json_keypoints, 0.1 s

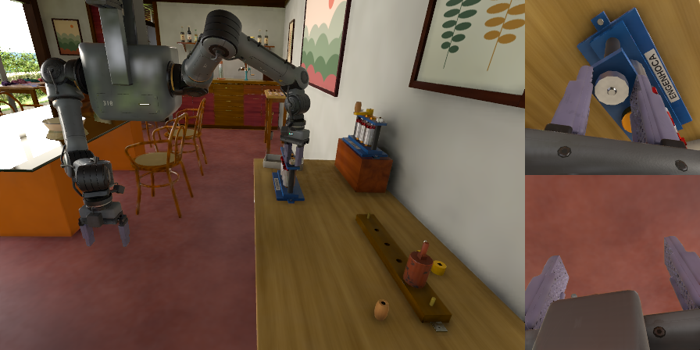R 461 42 783, 0 0 -100, 0 -100 0, 94. L 204 623 957, 0 0 -100, -68 -74 -1, 37. Base. Camera 1138 466 1303, -92 4 -40, 3 100 4
{"right": {"points": [461.1, 42.0, 903.4, 461.2, 99.0, 783.4, 461.1, -15.0, 783.4]}, "left": {"points": [203.5, 622.6, 1077.0, 184.5, 602.0, 956.8, 223.2, 644.2, 957.1]}, "base": [0.0, 0.0, 0.000]}

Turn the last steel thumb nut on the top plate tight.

{"right": {"points": [461.2, 42.2, 903.5, 461.2, 99.2, 783.5, 461.2, -14.8, 783.5]}, "left": {"points": [204.1, 622.7, 1077.3, 195.8, 595.9, 957.2, 212.6, 650.6, 957.4]}, "base": [0.0, 0.1, 0.000]}
